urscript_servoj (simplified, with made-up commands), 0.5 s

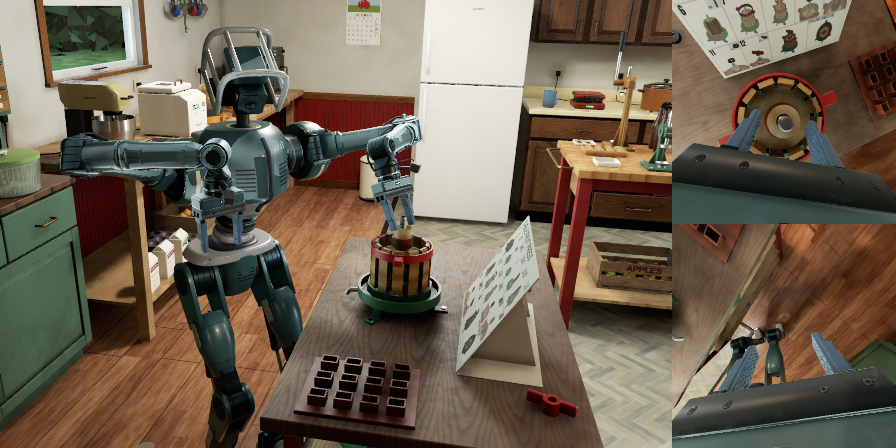R joints 141 66 -125 120 -67 91 -129, 364 -291 277, 1 1 -100, -5 -100 -1, 75. L joints 109 52 -98 118 -100 81 -111, 480 198 248, 43 1 -90, 3 -100 0, 62. Torso joints 411. Base. Camera 1507 -980 799, -70 63 -34, 67 74 2
right: servoj([2.4560, 1.1511, -2.1792, 2.0937, -1.1777, 1.5840, -2.2542])
right: rq_move(82)
left: servoj([1.8953, 0.9042, -1.7146, 2.0543, -1.7490, 1.4060, -1.9435])
left: rq_move(112)
set_torso([0.411])
set_base([0.000, 0.000, 0.0000])

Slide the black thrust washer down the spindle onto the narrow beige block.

left: servoj([1.9460, 1.0469, -1.6709, 2.0164, -1.7507, 1.4568, -2.0490])
left: rq_move(102)
set_base([0.000, 0.000, 0.0003])
